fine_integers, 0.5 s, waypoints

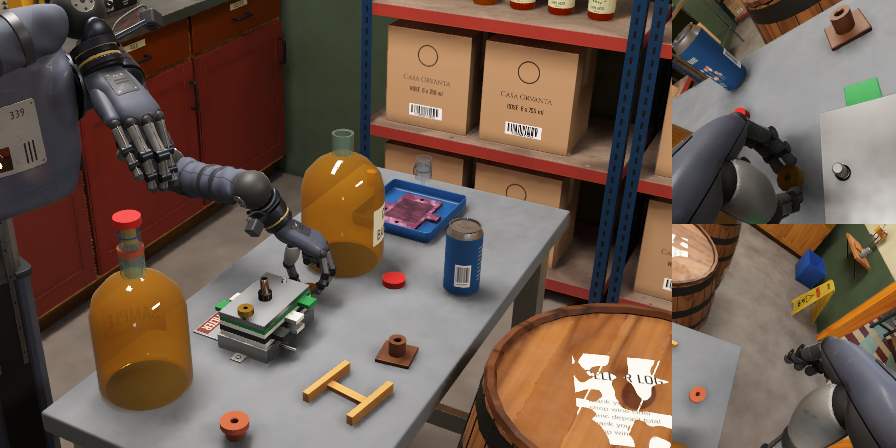R 494 34 459, 0 0 -100, 100 0 0, 96, tips 15 -12 123, 21 106 124, 4 106 125, -13 107 122, -28 104 102. L 361 442 33, 0 0 -100, -74 -68 0, 21, tips 15 -29 123, 24 -65 125, 6 -65 125, -10 -40 61, -21 -40 55. Camera 1517 -562 987, -65 60 -47, 68 73 0
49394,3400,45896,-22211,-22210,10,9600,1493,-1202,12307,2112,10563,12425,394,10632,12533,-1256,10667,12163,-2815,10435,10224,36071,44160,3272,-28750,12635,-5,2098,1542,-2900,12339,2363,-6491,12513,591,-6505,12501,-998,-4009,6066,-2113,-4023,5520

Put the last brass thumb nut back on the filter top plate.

49392,3394,45895,-22211,-22208,8,9600,1492,-1200,12307,2113,10562,12425,393,10631,12533,-1256,10666,12164,-2816,10434,10224,36326,42683,11759,-29610,10426,-55,656,1615,-4160,11980,2245,-5837,12374,585,-5835,12273,-992,-4123,5660,-2139,-4109,5251
